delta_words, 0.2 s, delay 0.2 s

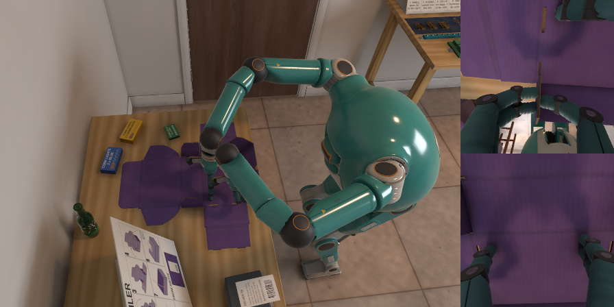R -45 1156 780, -4 100 0, -11 0 99, 126, tips 0 -76 145, 12 73 147, -12 74 146. L 74 1109 689, 25 97 2, -11 1 99, 0, tips 0 9 129, 12 -6 131, -12 -7 130. Base. Camera 1172, 2 79 62, 100 -3 0

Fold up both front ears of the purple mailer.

R right 1 down 11 away 1 tipaway 0 close 9t500502501i500498501m500493503 L left 32 down 20 near 3 tipleft 5t500489493i500508494m500508496 B500500500
